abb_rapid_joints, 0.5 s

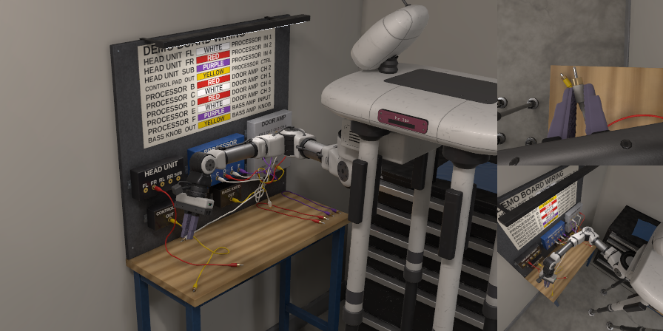R joints 22 85 -90 110 93 -68 -18, 609 350 166, -11 41 -90, 97 26 0, 11. Torso joints 671. Camera -781 1483 1117, 65 -66 -38, -71 -71 0
MoveAbsJ [21.8,84.6,-89.7,109.9,92.8,-68.1,-18.3], vmax, fine, tool0;
g_MoveTo 11.1;
Set_torso [671.1];

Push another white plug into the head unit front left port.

MoveAbsJ [16.8,84.5,-89.2,107.8,91.3,-67.9,-14.6], vmax, fine, tool0;
g_MoveTo 0.0;
